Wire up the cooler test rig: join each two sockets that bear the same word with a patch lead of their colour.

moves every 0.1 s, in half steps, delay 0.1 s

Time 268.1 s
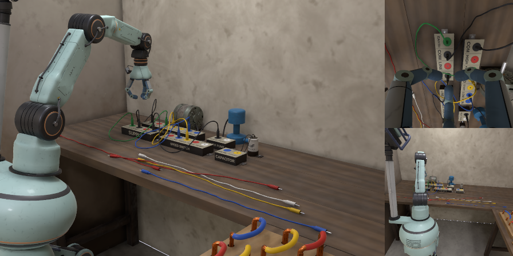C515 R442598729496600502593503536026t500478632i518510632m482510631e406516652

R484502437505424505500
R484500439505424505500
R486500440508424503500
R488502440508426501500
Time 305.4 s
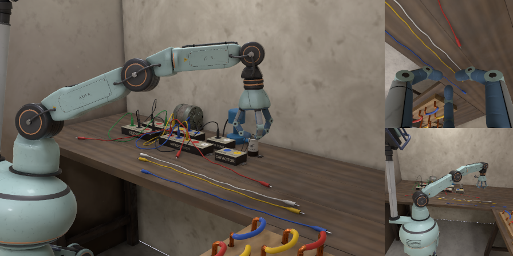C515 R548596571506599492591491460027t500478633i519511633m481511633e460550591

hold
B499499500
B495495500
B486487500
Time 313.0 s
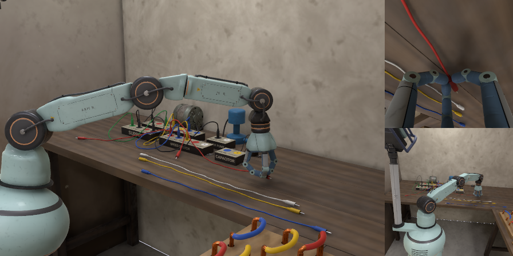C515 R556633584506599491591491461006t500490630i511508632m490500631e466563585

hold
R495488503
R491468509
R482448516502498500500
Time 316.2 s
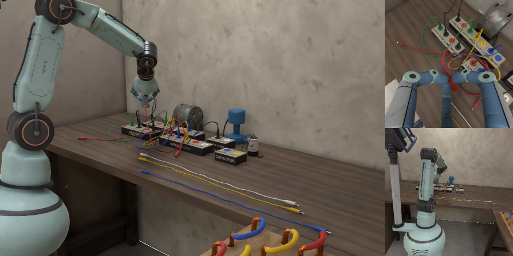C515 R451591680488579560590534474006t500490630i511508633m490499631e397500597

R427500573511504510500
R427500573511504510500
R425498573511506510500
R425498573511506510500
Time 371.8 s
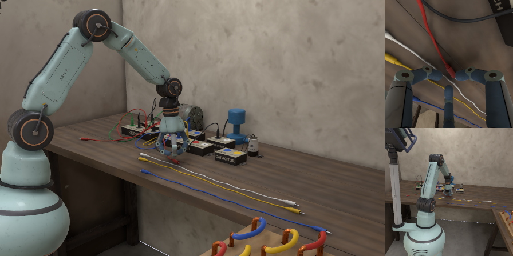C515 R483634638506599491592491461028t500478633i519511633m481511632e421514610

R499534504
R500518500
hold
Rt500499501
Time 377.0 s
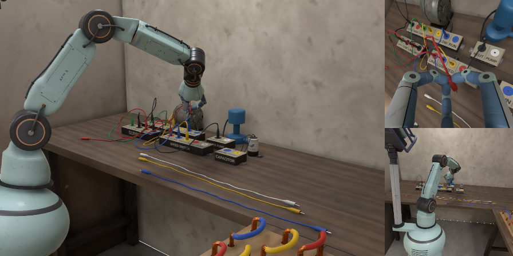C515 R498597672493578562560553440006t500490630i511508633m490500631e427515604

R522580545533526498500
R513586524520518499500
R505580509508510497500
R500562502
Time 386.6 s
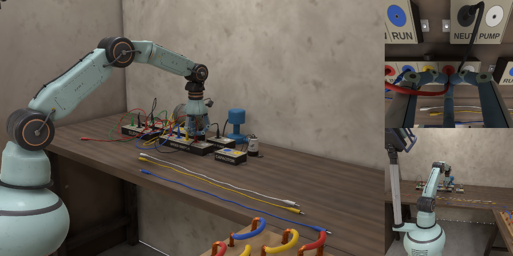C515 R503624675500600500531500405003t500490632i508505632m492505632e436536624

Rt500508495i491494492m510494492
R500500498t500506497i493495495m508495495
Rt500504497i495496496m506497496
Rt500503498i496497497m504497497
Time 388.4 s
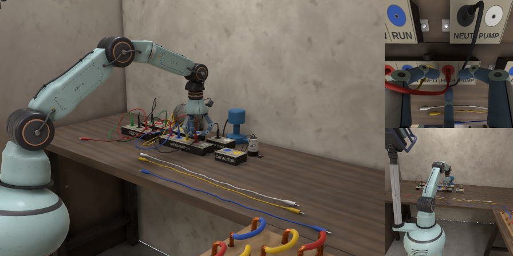C515 R503624675500600500531500405040t500472633i524514632m476514633e436536624

R500482500
R500470500
R500458500
R498448498
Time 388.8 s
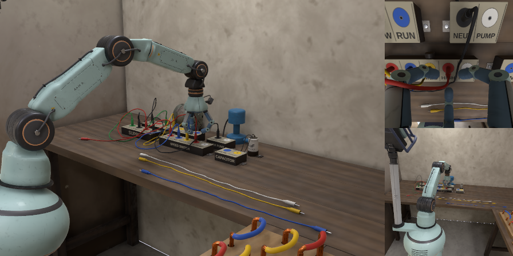C515 R503620675500600500531500405040t500472633i524514633m476514633e436534624

R495442493t500500499
R491438491
R487440488
R486448486
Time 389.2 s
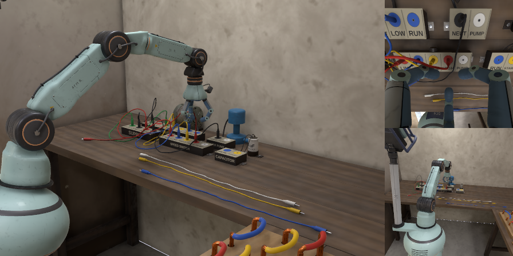C515 R502608673500600500531500405040t500472632i524514633m476514633e433530622

R486460484
R490474486
R493486491
hold
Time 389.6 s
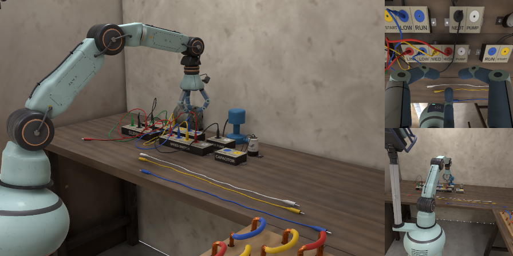C515 R499598670500600500531500405040t500472632i524514633m476514633e430525619

R498498500
hold
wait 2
B501503500
B503508500
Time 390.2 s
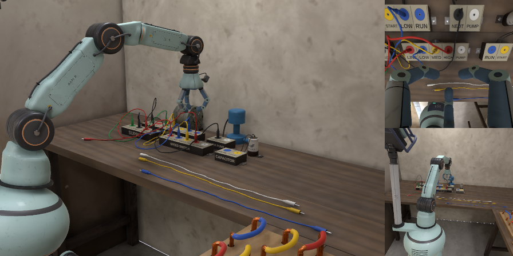C515 R499598670500600500531500405040t500472632i524514633m476514633e429524618

B504513500
B506517500
B507521500
B509526500
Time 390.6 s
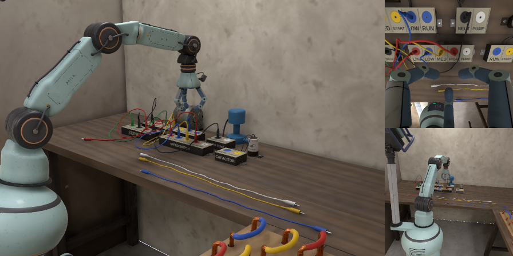C515 R496598675500600500531500405040t500472632i524514633m476514633e426524623

B510530500
B510532500
B511534501
B512536501
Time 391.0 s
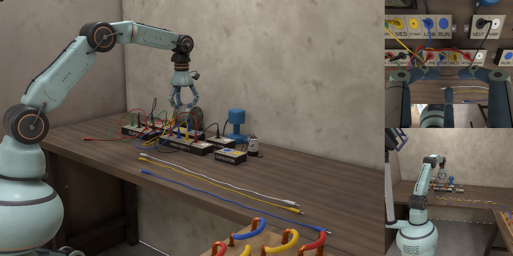C515 R489598687500600500531500405040t500472632i524514633m476514633e420524634

B512536500
B512537500
B511535500
B511534500
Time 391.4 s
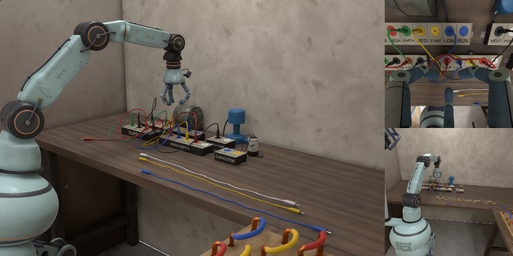C515 R480598703500600500531500405040t500472632i524514633m476514633e411524649

B511532500
B510529500
B508526500
B507522500
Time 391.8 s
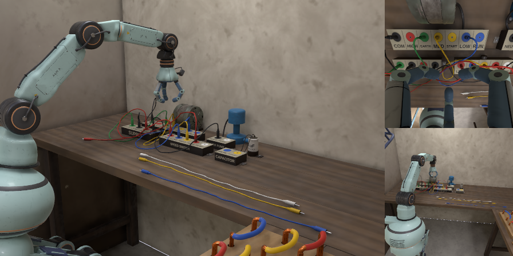C515 R473598715500600500531500405040t500472632i524514633m476514633e404524662

B505516500
B504511500
B502507500
hold
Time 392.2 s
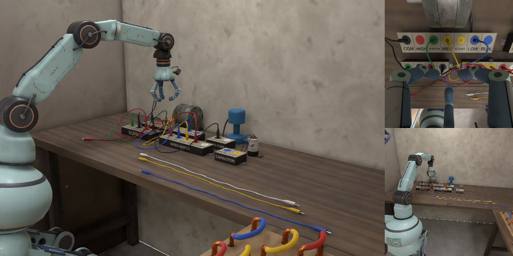C515 R469598721500600500531500405040t500472632i524514633m476514633e400524669

hold
hold
hold
hold
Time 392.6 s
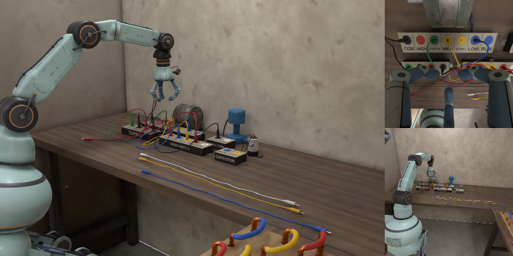C515 R469598721500600500531500405040t500472632i524514633m476514633e400524669

R474500498500488500500t500505501i496498500m505497500
R446500497500472500500
R434500495502450500500t500504500i496498500
R438500496502434502500t500500499i498499499m502499498
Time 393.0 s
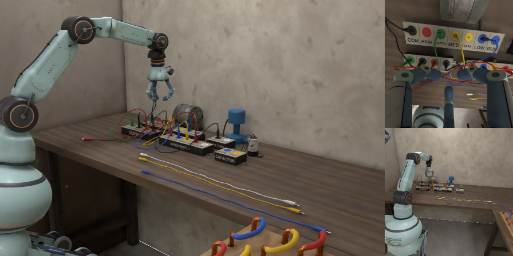C515 R462598720500600500545500411032t500477633i521512633m479512633e395520668

R444502496501426504500t500503497i494496496m506496496
R446502497502422502500t500500499i498499499m503498499
R450500497502424502500t500503499i494497498m506497498
R452500495502424502500t500500501i500500501m500500501
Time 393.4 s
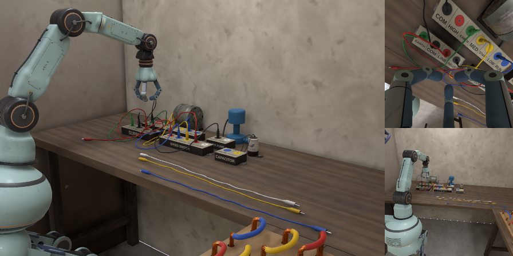C515 R449598720499600501586502448024t500478631i517510630m484509631e387513664

R454500498502424502500t500500502i502501502m497502502
R456500498502424502500
R456500496504422503500
R458500496504424503500
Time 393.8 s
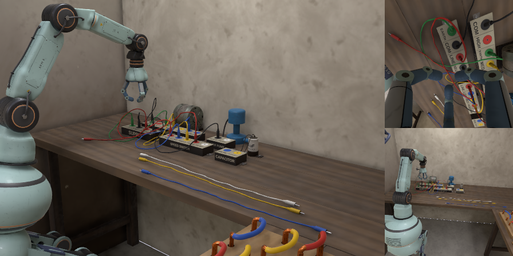C515 R439598719497600502600503503026t500478633i518510632m482510632e381509661

R458500498504424501500
R460502499504424501500
R460500499504424503500
R460500497504424503500
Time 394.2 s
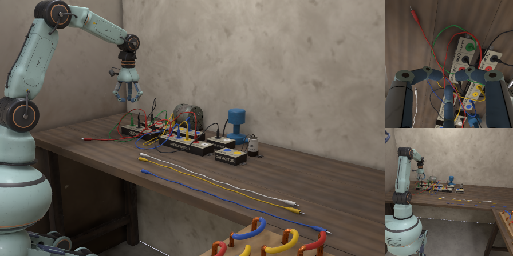C515 R430598718496600502582502557027t500478633i518511632m482511632e376506658

R460500497504424501500
R462500497504426501500
R462502499504424501500
R460504499504424501500
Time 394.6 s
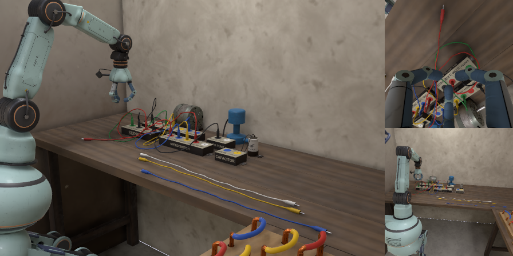C515 R421598717494600502537500593027t500478633i518511632m482511632e372503655

R460504497504424501500
R460504497506424501500
R460508499506424501500
R460510499506424501500
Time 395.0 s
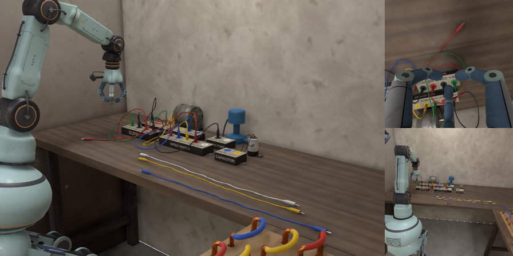C515 R412599717493600503480496598027t500478633i518511632m482511632e368501653

R460512497506424501500
R462516497506424501500
R462518499506424501500
R462522497506424501500
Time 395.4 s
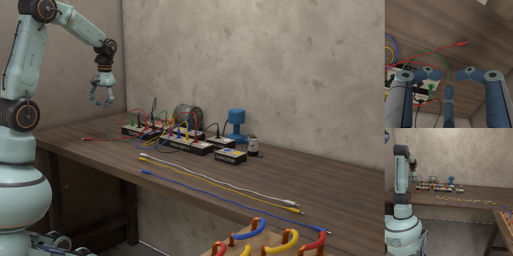C515 R404602716492600503430492571027t500478633i518511632m482511632e366500651

R462526497506424501500
R462530497506424501500
R462534499506424499500
R464538499508426499500
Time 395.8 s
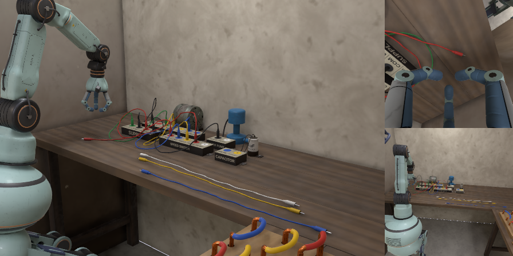C515 R395608716491600502403490521027t500478633i518511632m482511632e365500650

R464546497508424501500
R466550497506430501500
R474548498504452501500
R484542498502478500500
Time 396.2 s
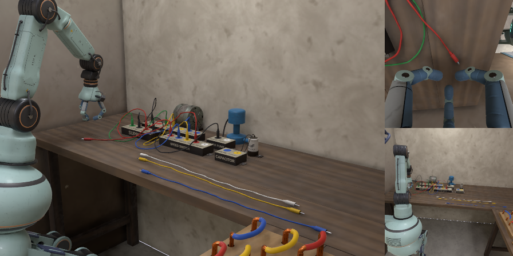C515 R388619715490599501406491468027t500478633i518511632m482511632e365501653

R492526499
R496508499
hold
hold
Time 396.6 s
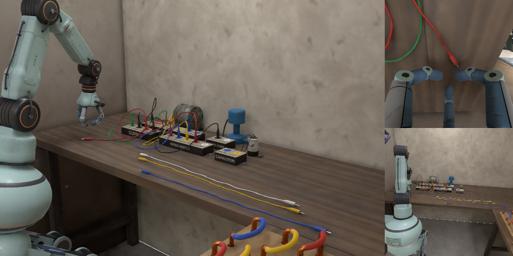C515 R386623715490599501408491463027t500478633i518511632m482511632e366502656

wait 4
R502500498
hold
hold
hold
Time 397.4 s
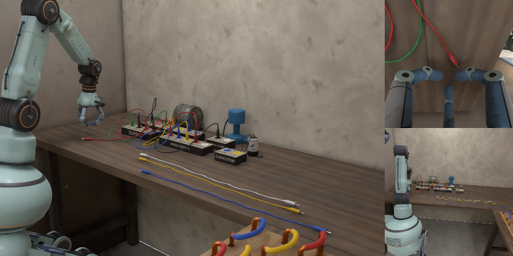C515 R386623715490599501408491463027t500478633i518511632m482511632e366502655

R505526491500498500500
R512552484
R515564482
R512562486
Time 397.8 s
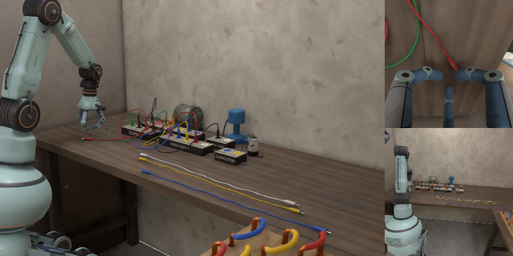C515 R387629713490599501408491462027t500478633i518511632m482511632e368503658

R507546493
R503534496
R500518498502500500500
Rt500499501
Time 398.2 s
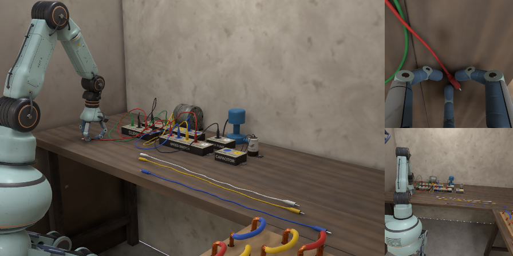C515 R389639711490599501408491462026t500479632i518511632m482511632e372507664

Rt500498502
hold
Rt500498503i501501501
Rt500497503
hold
Rt500497503
Rt500502503i497498501m504498500
Rt500503502i496498501
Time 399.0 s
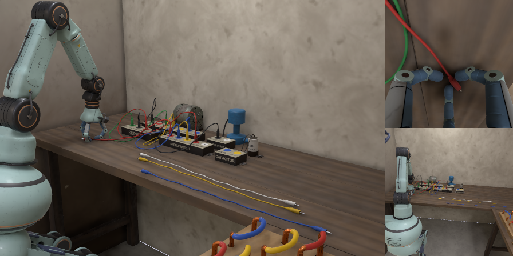C515 R389639711490599502408492462026t500479631i518511632m482511632e372507664

Rm504497500
Rt500503501i496497500m504497500
Ri496497500m504497500
Rt500502501i501500500m501500500
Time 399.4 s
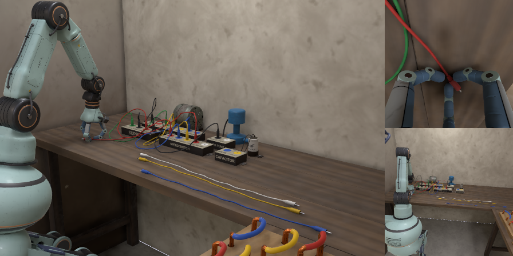C515 R390639711490599502408492462017t500483631i514508632m486508633e372506664

Rt500503501i501501500
Rm500501499
Rt500499501i498499499m503499498
Rt500502498i493496496m508495495
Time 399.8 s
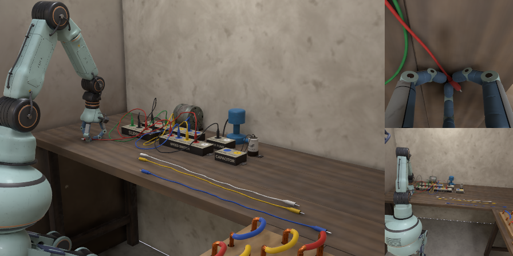C515 R390640711490599502408491462014t500487631i514508632m486508633e372507664

Rt500505497i488493493m512493492
Rt500506497i488493492m512493492
Rt500506497i488494493
Rm511497493
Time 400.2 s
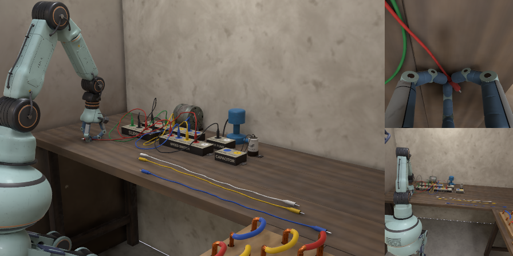C515 R389640711490599502408491462008t500488630i513507631m490503630e372507664

Ri488493493m511498494
Rt500505498
Ri487493493
Rt500506497
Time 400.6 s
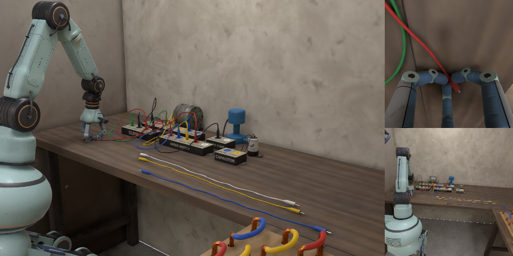C515 R389640711490599502408491462007t500489630i513507631m491501630e373507664

Rm511498493
R500498502i487493492
R498492502
R498484500m512498493
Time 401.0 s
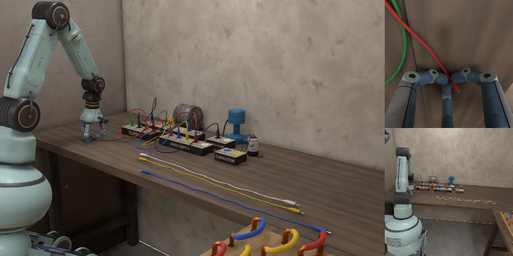C515 R389639711489599502408491462006t500490630i512507632m490501630e372507664

R500480500i487492491
R502478500
R500478500t500506497i486492491
R500480500
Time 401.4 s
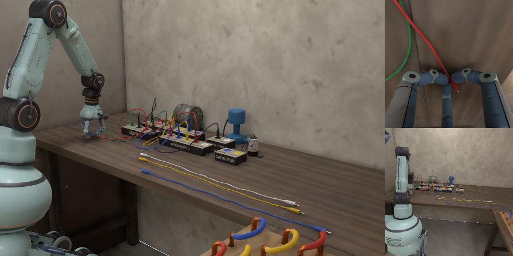C515 R389635711489599502408491462006t500490630i512507632m491500631e371505661

R500486500
R500492500m512498492
hold
hold
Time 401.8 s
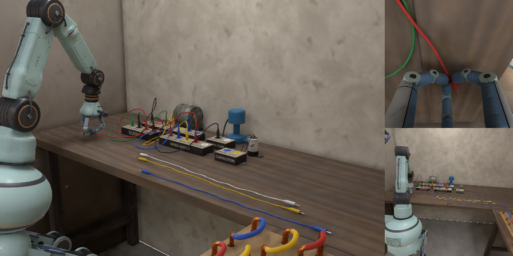C515 R389632711489599502408491462006t500491630i512508632m491500631e370504659

hold
R504478499
R510454499t500503498i489493493m509500495
R514432498496500497500
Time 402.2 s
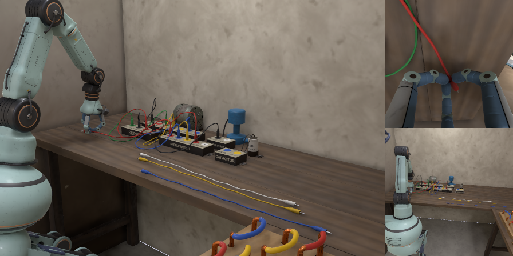C515 R390629711489599502408491462006t500491630i512508632m491500631e369503658

R518416498493500495500
R527406498489500492500t500504498i489492493m510500495
R537406495487502492500t500505497i487491492m511499494
R555418493486502488500t500506496i486491490m512498492
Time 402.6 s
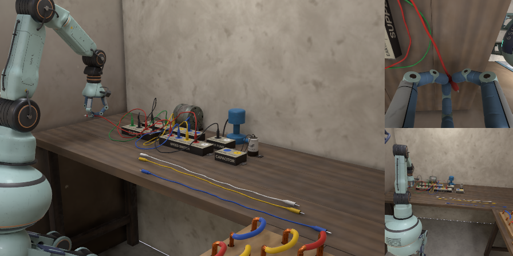C515 R395611710494600497407493463006t500490631i512508633m491500631e364500650

R575432494484504484500i485490489m513498491
R590456492482506481500t500507495
R596478491481506479500t500507496
R601488498481508473500
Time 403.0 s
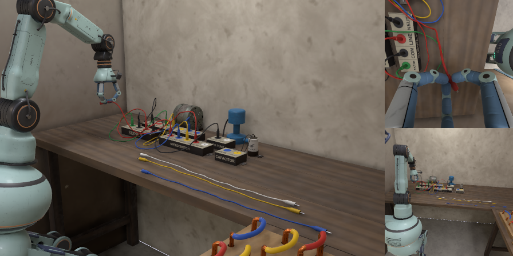C515 R412597708505599485406500467006t500491631i512508633m491499631e365500650

R602494510484510472500
R601498526484510468500
R595502541485512464500
R585502560487514462500
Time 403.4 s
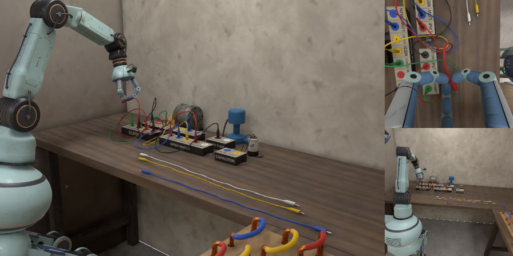C515 R435596711524593472405517473006t500491631i512508633m491499631e372505660

R579502573489514460500
R574504581492512458500
R570508580494512459500
R568516580495514461500
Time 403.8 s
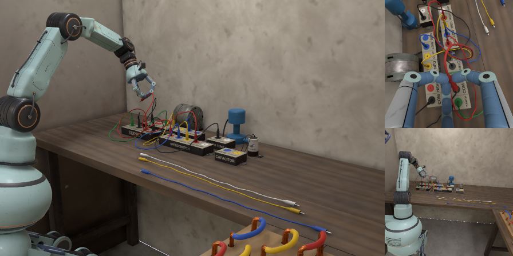C515 R452595726545580462411541481006t500491631i512508633m491499631e380517677

R566530580497512461500
R554556566499510464500
R540578548500510468500
R522586529501506478500
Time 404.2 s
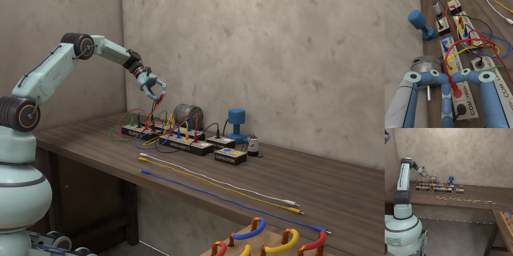C515 R465603741561565454423563489006t500491631i512508633m491499631e387537694

R508582513500502488500
R501566504t500505496i487491491m512499493
R500546502500498498500t500504498i489492493m510500495
R500526500t500505497i488492492m511500494
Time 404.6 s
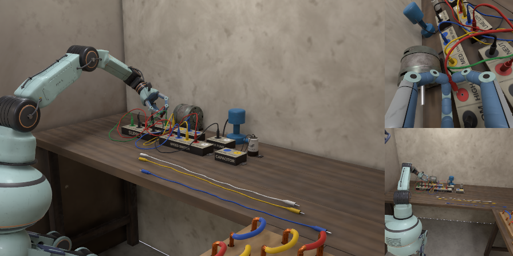C515 R467619744565560453429569491006t500491631i512508633m491499631e389549701

Rt500506496i487491491m512499493
Rt500507495i485490489m513498491
Rm514498491
hold
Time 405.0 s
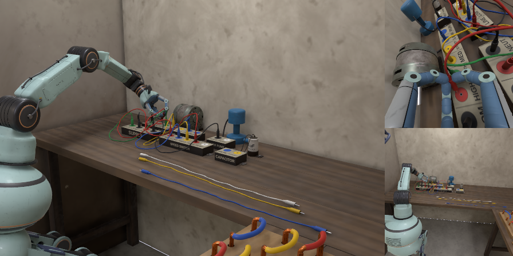C515 R467621744565560453429569491006t500491631i511508633m491499631e390550701

hold
R498508500494494503500
R498512500489490507500
R502512498491492505500
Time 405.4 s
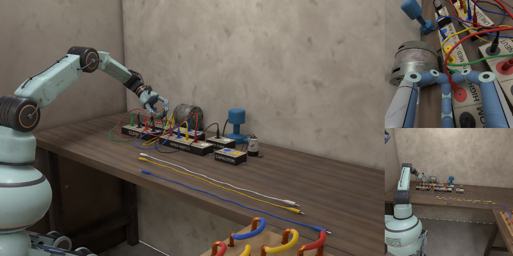C515 R467622744565560453428568487006t500491631i511508633m491499632e390550701

R507510495
R509510491
R509510491
R505508493
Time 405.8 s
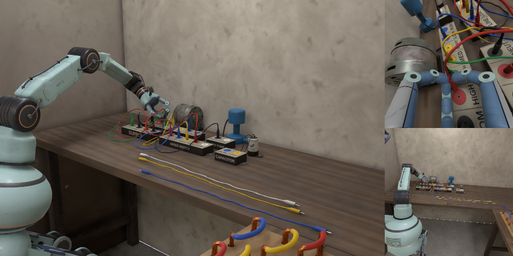C515 R468623743565560453427566484006t500491631i511508633m491499631e390551701

hold
hold
hold
hold
R496502499
